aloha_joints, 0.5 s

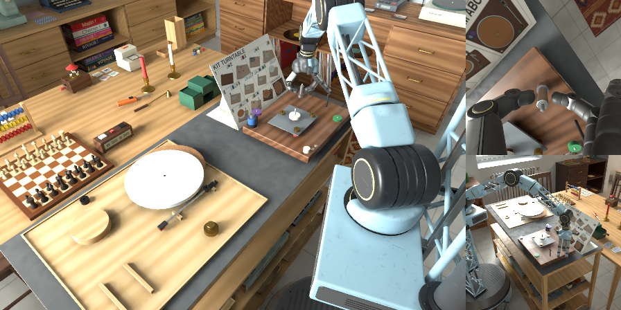R joints 63 61 -11 66 11 55 78, 368 -794 897, 0 0 -100, -89 -45 0, 28, tips 0 -26 158, 30 122 160, 0 24 160, -30 123 159. Torso joints 559. Base. Camera 215 576 1709, 26 -70 -67, -94 -34 -1
[1.101, 1.058, -0.189, 1.150, 0.198, 0.955, 1.368, 0.18, 0.000, -0.026, 0.158, 0.030, 0.122, 0.160, 0.000, 0.024, 0.160, -0.030, 0.123, 0.159, 0.559, 0.000, 0.000, 0.000]

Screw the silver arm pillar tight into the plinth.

[1.212, 1.050, 0.026, 1.145, -0.033, 0.952, 0.562, 0.18, 0.000, -0.026, 0.158, 0.030, 0.124, 0.157, 0.000, 0.025, 0.160, -0.030, 0.124, 0.158, 0.558, 0.000, 0.000, 0.000]
